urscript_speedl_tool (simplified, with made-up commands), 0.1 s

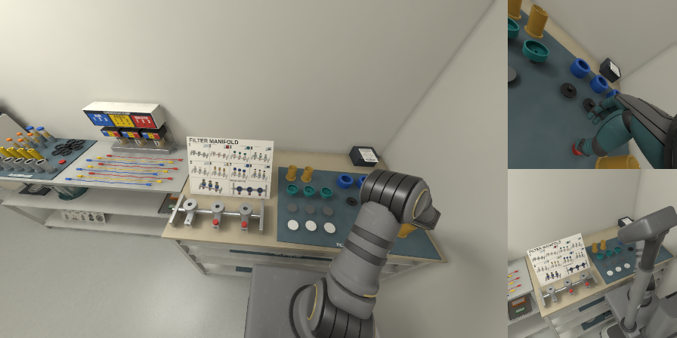R 528 656 347, -2 100 -1, 36 1 93, 36, tips 13 15 105, 18 63 106, 3 64 105. Base. Camera 1551, 0 73 69, 100 0 0

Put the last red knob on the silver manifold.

speedl(in_tool([-0.042, 0.011, 0.105, 0.02, 0.03, 0.14]), a=5)
rq_move(141)
set_thumb([0.000, 0.000, 0.000])
set_index([0.000, 0.000, 0.000])
set_middle([0.000, 0.000, 0.000])
set_base([0.000, 0.000, 0.00])
